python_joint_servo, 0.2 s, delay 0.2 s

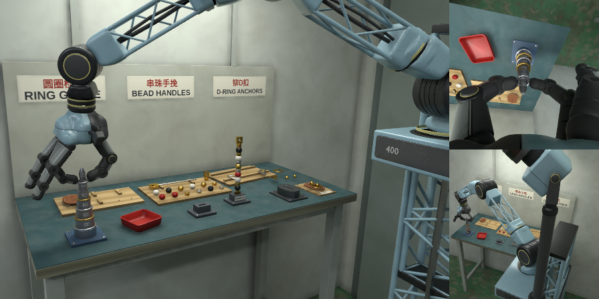R joints 22 56 -4 65 -4 54 -32, 847 -387 969, 3 -14 -99, 98 18 0, 21, tips 0 -24 158, 30 106 171, 0 20 160, -30 106 171. Torso joints 563. Base. Camera 975 552 1257, -47 -85 -22, -88 48 3
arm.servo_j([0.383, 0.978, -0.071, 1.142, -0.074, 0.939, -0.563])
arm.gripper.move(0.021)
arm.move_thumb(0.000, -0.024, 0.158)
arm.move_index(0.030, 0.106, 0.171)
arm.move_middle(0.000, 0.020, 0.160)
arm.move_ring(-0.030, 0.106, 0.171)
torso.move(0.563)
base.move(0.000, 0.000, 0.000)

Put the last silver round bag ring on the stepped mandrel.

arm.servo_j([0.430, 1.015, -0.025, 1.085, -0.030, 1.004, -0.610])
arm.gripper.move(0.006)
arm.move_thumb(0.000, -0.022, 0.157)
arm.move_middle(0.000, 0.016, 0.158)
arm.move_ring(-0.030, 0.106, 0.170)
